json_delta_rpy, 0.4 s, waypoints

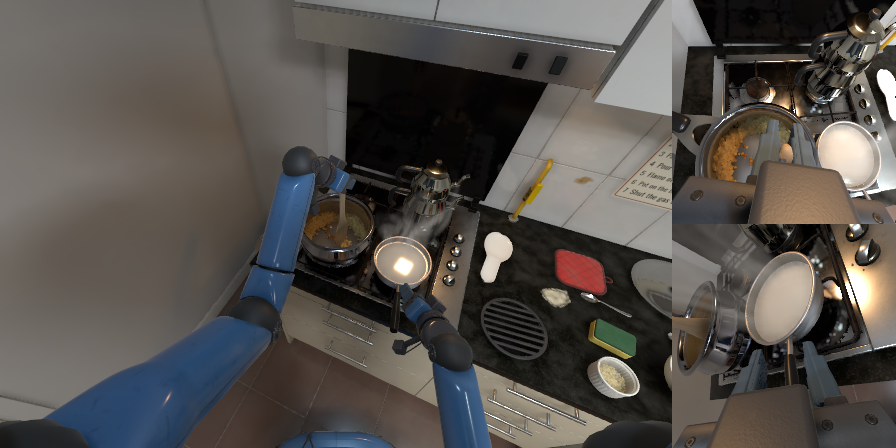R 463 -197 200, 82 8 -57, -32 -76 -56, 42. L 714 -29 366, 55 -45 -70, -64 -77 0, 14. Base. Head 0 50. Camera 108 0 911, 64 0 -77, 0 -100 0

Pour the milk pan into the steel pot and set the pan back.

{"right": {"position": {"x": -0.1, "y": 0.1, "z": 0.1}}, "left": {"position": {"x": 20.3, "y": 0.7, "z": 0.2}, "grip": 0.00}, "head": {"pan": 0.2, "tilt": -0.1}}
